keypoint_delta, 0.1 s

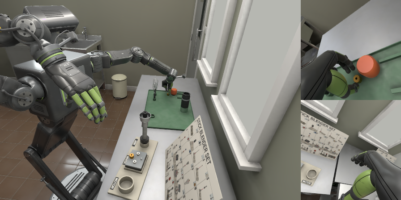R -171 278 408, 0 100 0, 92 0 -39, 96, tips 15 -12 123, 21 106 124, 4 106 125, -13 107 122, -28 104 102. L 173 679 1299, 0 100 0, 16 0 -99, 32, tips 14 -24 124, 24 -70 125, 6 -71 125, -10 -40 66, -21 -39 59. Base. Camera 721, 2 51 86, 100 -3 0

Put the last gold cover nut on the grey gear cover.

R500500500500500500500500500 L500513500501500496499500505t500500500i500500500m500500500r500500500l499500500 B500500500
